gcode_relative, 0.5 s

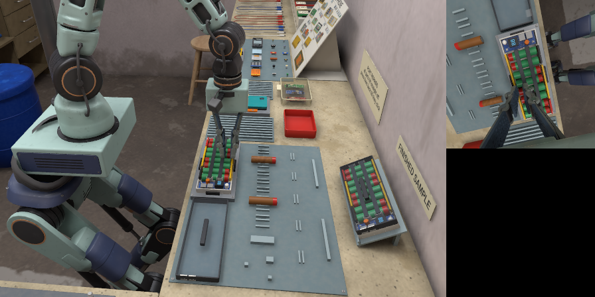R 382 -2 859, 0 -1 -100, -100 1 0, 13. Camera 438 -811 1421, -7 82 -57, 100 8 -1

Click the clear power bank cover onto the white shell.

G91 G1 X-4.1 Y-32.8 Z19.4 A0.0 B0.1 C0.1 S20.0
